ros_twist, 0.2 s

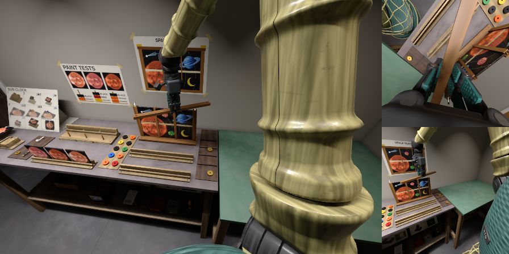R 673 -384 299, 0 -1 -100, 95 -31 0, 23. Base. Head -38 37. Camera 118 -54 662, 63 -49 -60, -62 -79 0

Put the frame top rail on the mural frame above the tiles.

twist: {linear: {x: 0.200, y: 0.026, z: -0.003}, angular: {x: 0.04, y: -0.01, z: -0.68}}
gripper: {position: 0.000}
cmd_vel: {linear: {x: 0.000, y: 0.000}, angular: {z: 0.00}}
head: {pan: 0.00, tilt: 0.00}
